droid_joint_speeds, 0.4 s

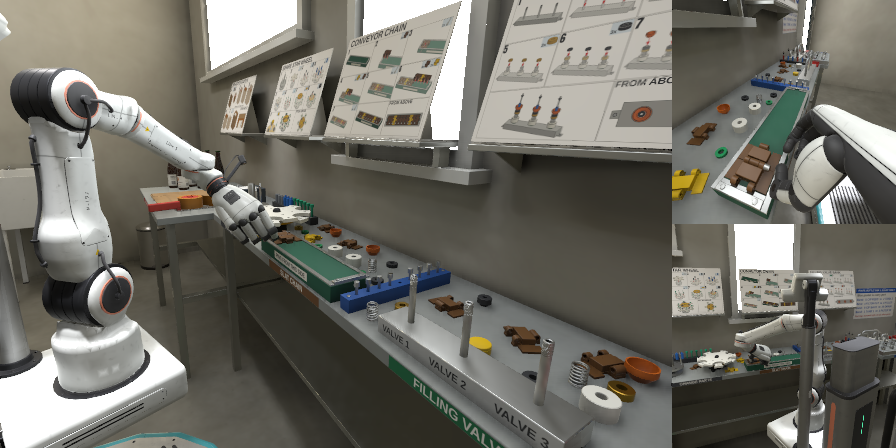R joints -29 -6 122 -76 93 133, 518 20 55, 51 -13 -85, -24 -97 0, 11, tips 25 44 155, 25 90 156, 9 62 105, -14 57 94, -30 56 85. Torso joints 267. Base. Camera -106 -788 364, 72 64 -25, 67 -75 1

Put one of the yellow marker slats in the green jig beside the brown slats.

[0.35, -0.24, -0.06, 0.39, -0.80, -1.05, 0.80, -0.002, -0.018, 0.002, -0.002, 0.018, 0.000, 0.000, 0.000, 0.000, 0.000, 0.000, 0.000, 0.000, 0.000, 0.000, 0.000, 0.000, 0.000, 0.000]
